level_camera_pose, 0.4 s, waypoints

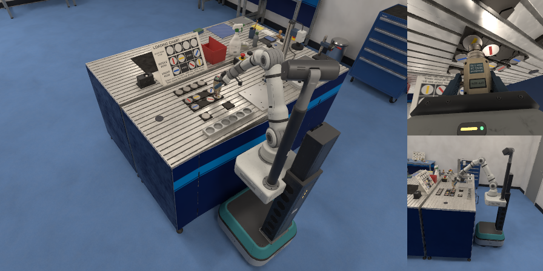R 133 1060 1515, -61 77 22, -34 0 -94, 64. Base. Camera 2071, 2 72 69, 100 -3 0
R533765629439577522466500406064 B500500500

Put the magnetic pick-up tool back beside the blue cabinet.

R505764605437575521468499405055
